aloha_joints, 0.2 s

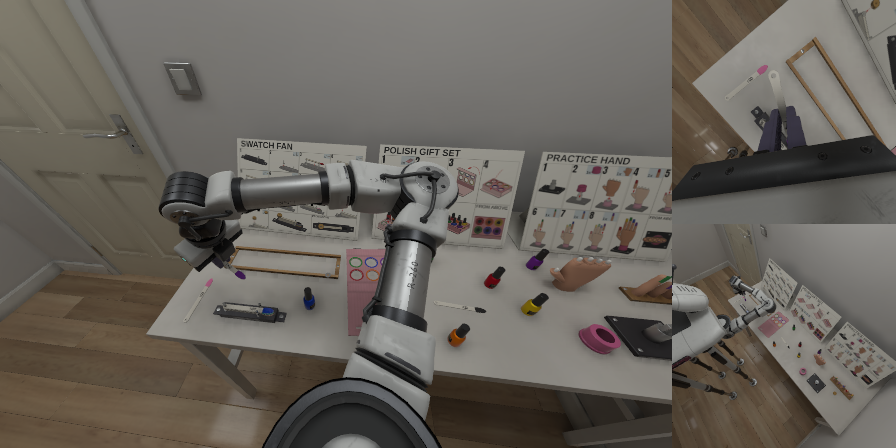R joints 19 105 -77 126 -87 82 42, 538 325 136, 21 24 -95, 92 -39 11, 9. Torso joints 527. Base. Camera 252 13 545, 73 11 -67, 15 -99 0
[0.327, 1.840, -1.349, 2.202, -1.511, 1.431, 0.736, 0.08, 0.527, 0.000, 0.000, 0.000]

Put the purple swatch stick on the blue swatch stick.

[0.329, 1.834, -1.342, 2.217, -1.384, 1.506, 0.540, 0.00, 0.526, 0.000, 0.000, 0.000]
